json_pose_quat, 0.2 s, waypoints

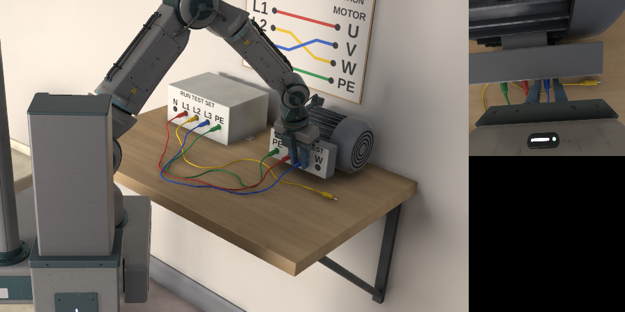R 332 -511 57, 20 -21 -96, -72 -69 0, 24. Base. Camera -1280 -163 863, 89 -10 -44, -8 -100 5
{"arm": {"position": [0.332, -0.511, 0.057], "rotation": [0.056, 0.910, -0.388, 0.132], "gripper": 0.024}, "base": [0.000, 0.000, 0.000]}

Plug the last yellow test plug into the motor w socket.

{"arm": {"position": [0.325, -0.505, 0.068], "rotation": [0.054, 0.900, -0.413, 0.130]}}
